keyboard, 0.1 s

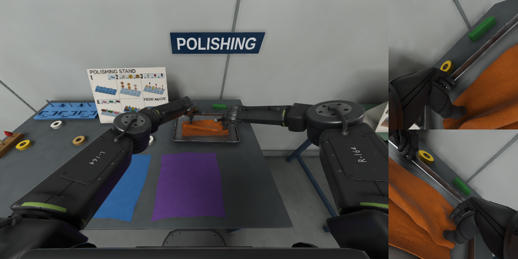R 171 547 519, 0 100 1, 8 -1 100, 27, tips 13 19 104, 18 58 105, 4 59 105, -11 53 102, -23 55 92. L -18 547 577, 0 100 1, -4 1 -100, 49, tips 13 -8 104, 18 -73 105, 3 -67 105, -11 -72 102, -23 -75 92. Base. Head 0 48. Camera 565, 0 74 67, 100 0 0

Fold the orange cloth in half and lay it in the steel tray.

R> r5 w1 x1 L> r5 z6 middle 0 -1 0
